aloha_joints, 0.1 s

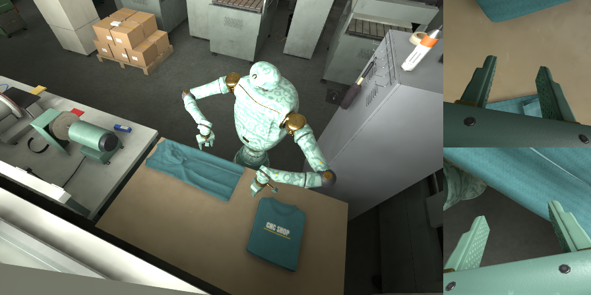R joints 72 42 -83 121 106 -112 43, 375 -156 133, 0 -1 -100, 94 -33 0, 67. L joints 73 70 -87 127 96 -93 -6, 368 303 127, 8 1 -100, 100 -4 8, 45. Torso joints 365. Base. Camera 877 520 1283, -40 -42 -81, -74 67 2
[1.268, 1.230, -1.519, 2.222, 1.668, -1.620, -0.096, 0.41, 1.254, 0.736, -1.451, 2.112, 1.858, -1.947, 0.754, 0.61, 0.365, 0.000, 0.000, 0.000]

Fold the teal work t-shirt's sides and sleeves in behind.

[1.277, 1.176, -1.511, 2.196, 1.688, -1.639, -0.189, 0.41, 1.295, 0.646, -1.488, 2.102, 1.878, -1.952, 0.930, 0.58, 0.365, 0.000, 0.000, 0.000]
